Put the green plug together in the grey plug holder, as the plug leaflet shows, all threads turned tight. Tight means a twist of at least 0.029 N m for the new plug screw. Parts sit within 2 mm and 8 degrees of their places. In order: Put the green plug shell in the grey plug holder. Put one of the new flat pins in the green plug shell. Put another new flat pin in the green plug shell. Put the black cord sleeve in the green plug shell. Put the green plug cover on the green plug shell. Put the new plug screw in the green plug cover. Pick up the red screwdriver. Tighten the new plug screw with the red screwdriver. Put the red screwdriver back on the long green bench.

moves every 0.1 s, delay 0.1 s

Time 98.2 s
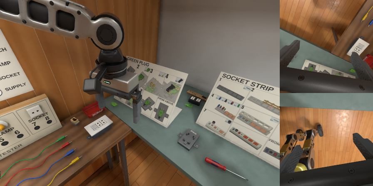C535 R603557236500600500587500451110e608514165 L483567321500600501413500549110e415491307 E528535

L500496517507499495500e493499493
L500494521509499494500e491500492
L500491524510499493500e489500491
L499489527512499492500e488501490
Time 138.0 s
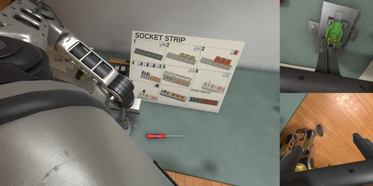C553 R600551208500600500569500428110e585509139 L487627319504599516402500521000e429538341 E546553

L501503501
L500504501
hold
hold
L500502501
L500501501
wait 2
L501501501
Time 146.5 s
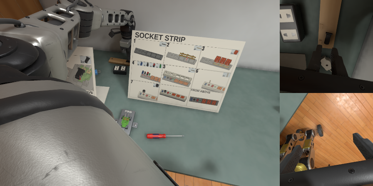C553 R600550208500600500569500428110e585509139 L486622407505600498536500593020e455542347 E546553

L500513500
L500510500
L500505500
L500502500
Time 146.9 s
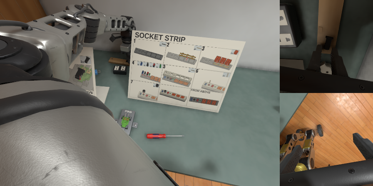C553 R600550208500600500569500428110e585509139 L486628407505600498537500593020e458546346 E546553

hold
hold
L500500500500500500487
hold
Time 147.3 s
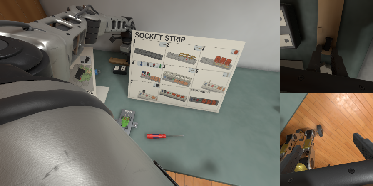C553 R600550208500600500569500428110e585509139 L486628407505600498537500593020e458546346 E546553

hold
hold
L500498500
L500492500500500500497
L500484500500500500497
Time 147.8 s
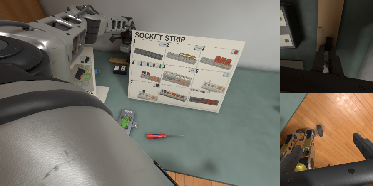C553 R600550208500600500569500428110e585509139 L486628407505600498537500593010e458546346 E546553

L500480500500500500497
L500480500500500500497
L500488500500500500497
L500496500499500500497
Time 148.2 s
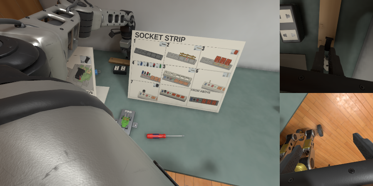C553 R600550208500600500569500428110e585509139 L486621407505600499537499593010e453541347 E546553

L499500500499500500497
L500500500500500500497
L500500500500500500497
L500500500500500500497
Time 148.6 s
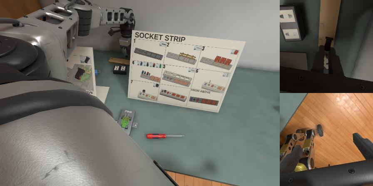C553 R600550208500600500569500428110e585509139 L486620407505600498537500593010e453540347 E546553

L499499499500501500497
L493492495501507501497
L485483489501514501497
L477473481500522500497
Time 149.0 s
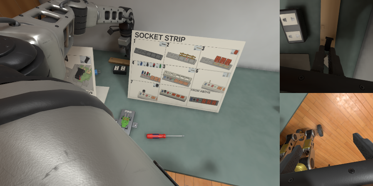C553 R600550208500600500569500428110e584509139 L484617406504600498543500590010e451539347 E546553

L473467475500528500497
L473464471501533500497
L475463467501536501497
L480465462500540501497
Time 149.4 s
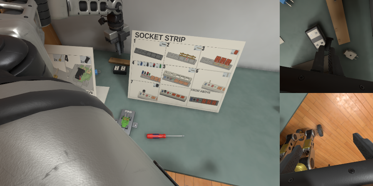C553 R600550208500600500569500428110e585509139 L473603395503600499577499564010e430531342 E546553

L486468458500543501497
L496474454500544501497
L505481450500544501497
L515488449499543501500
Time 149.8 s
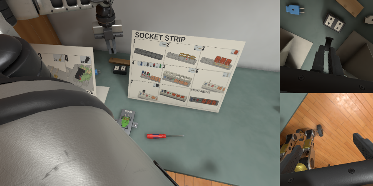C553 R600550208500600500569500428110e585509139 L468591376500600500600500507010e414529332 E546553

L521494449498539502500
L526500451498535502500
L529505453498531501500
L532508454498527500500
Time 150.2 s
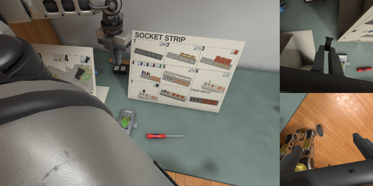C553 R600550208500600500569500428110e585509139 L477589355497600499588502453010e411528329 E546553

L532510455498523500500
Re500500500 L532512455499520501500e527499520
L531513455499517501500e533498522
L530514456499513500500e537500521
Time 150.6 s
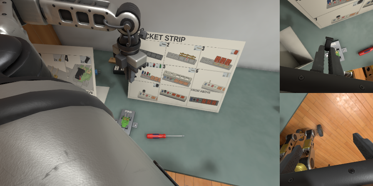C553 R600550208500600500569500428110e585509139 L491594336496600499568502427010e420529336 E546553

L528516455499509500500e542505520
L528517455500505500500e547506520
L527517455500503499500
L528517456499502499500
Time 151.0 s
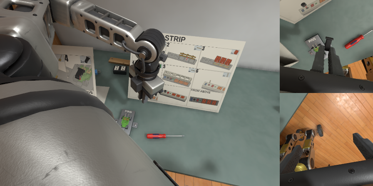C553 R600550208500600500569500428110e585508139 L503600316495600499559502419010e438530345 E546553

L529517457
L531517458499501500500
L530516461
L524513469499500499500
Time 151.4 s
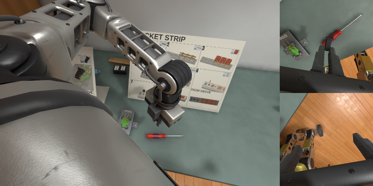C553 R600550208500600500569500428110e585508139 L515608298495600498557501418010e464536348 E546553

L516509478e530508493
L508504489
L503501497
hold
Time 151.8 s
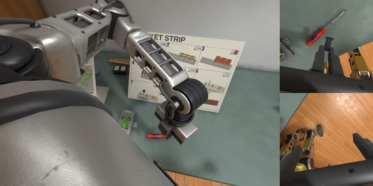C553 R600550208500600500569500428110e585509139 L521611290496600498558500418010e478541345 E546553

hold
hold
B500500501
B500500506
B500500516
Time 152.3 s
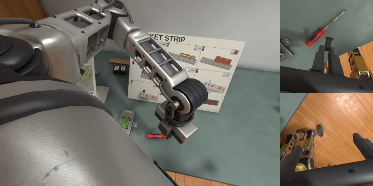C553 R600550208500600500569500428110e585509139 L521611290496600497557500418010e478541345 E546553

B500500529
R500500501 B500500541
B500500551
R500500501 B500500560
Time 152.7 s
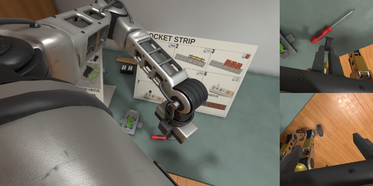C553 R600550208500600500569500428110e585509139 L521611290496600497557500418010e478541345 E546553

L499500500 B500500567
B500500573
B500500577
R500500501 B500500578
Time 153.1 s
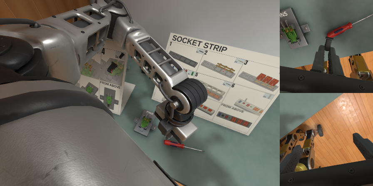C553 R600550209500600500569500428110e585509139 L521611290496600497557500418010e478541345 E546553

B500500578
B500500576
B500500573
L500500500500500500497 B500500567
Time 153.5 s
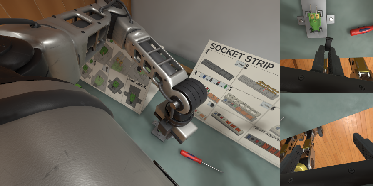C553 R600550209500600500569500428110e585508139 L521611290496600497557500418010e478541345 E546553

L500500500500500500497 B500500559
R500500499 L500500500500500500497 B500500550
L500500500500500500497 B500500540
L500500500500500500497 B500500528
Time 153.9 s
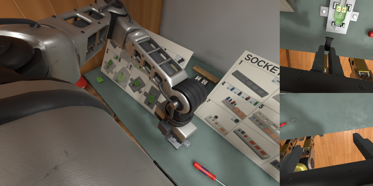C553 R600550209500600500569500428110e585508139 L521611290496600497557500418010e478541345 E546553

L501500500500500500497 B500500516
R500500499 L501500499500500501497
L501500499500500501497
L500500500500500500497
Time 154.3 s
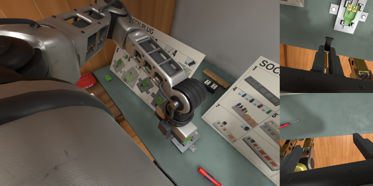C553 R600550208500600500569500428110e585509139 L521611290496600497557500418010e478541345 E546553

L500500500500500500497
L500500500500500500497
L500500500500500500497
L500500500500500500497
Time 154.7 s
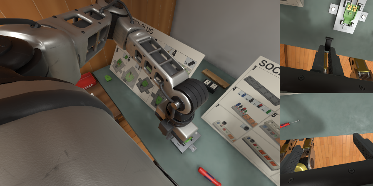C553 R600550208500600500569500428110e585509139 L521611290496600497557500418010e478541345 E546553

L500500500500500500497
L500500500500500500497
L500500500500500500497
L503502499500500500497
L510506498500500500497
L518511496500500500497
L524514494500500500497
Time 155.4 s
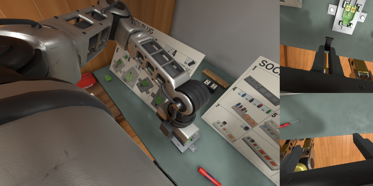C553 R600550208500600500569500428110e585509139 L523612289496600497557500418010e480542345 E546553

L525515494500500500497
L521513495500500499497
L515509496500500499497
L507504498500500500497
